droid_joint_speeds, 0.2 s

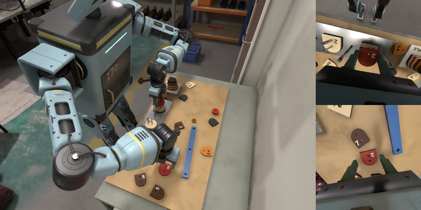R joints 90 49 -106 108 -104 70 -26, 410 -247 60, 1 0 -100, 100 -4 1, 65. L joints 76 26 -94 129 65 -92 102, 256 62 95, 0 -1 -100, 1 100 -1, 54. Torso joints 507. Base. Camera 546 -603 840, -27 62 -73, 93 37 -4

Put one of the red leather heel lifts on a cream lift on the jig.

[-0.06, -0.02, -0.02, -0.08, -0.04, -0.06, -0.03, 0.41, 0.01, 0.00, -0.13, -0.04, -0.07, 0.11, 0.01, 0.59, 0.001, 0.000, 0.000, 0.00]
